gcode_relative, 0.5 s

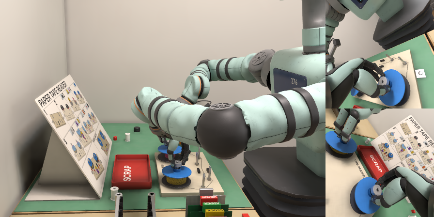R 411 -185 75, -1 -1 -100, 95 32 -1, 21, tips 9 22 104, 17 56 105, 3 54 104. L 410 -15 77, 0 -1 -100, 78 63 -1, 21, tips 15 -22 104, 21 -55 105, 3 -56 104. Base. Camera 530 802 438, -9 -97 -25, -100 8 3

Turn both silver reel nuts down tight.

T1 G91 G1 X0.0 Y0.9 Z0.5 A0.3 B-0.3 C58.6 S27.7
T1 M100 (thumb) -0.5 -4.5 0.1
T1 M100 (index) -1.1 3.8 0.1
T1 M100 (middle) 0.0 3.8 0.3
T2 G91 G1 X-0.3 Y1.6 Z-0.8 A0.1 B-0.1 C58.8 S25.5
T2 M100 (thumb) -0.2 3.8 0.0
T2 M100 (index) 0.2 -1.9 0.0
T2 M100 (middle) -0.1 -2.9 -0.7
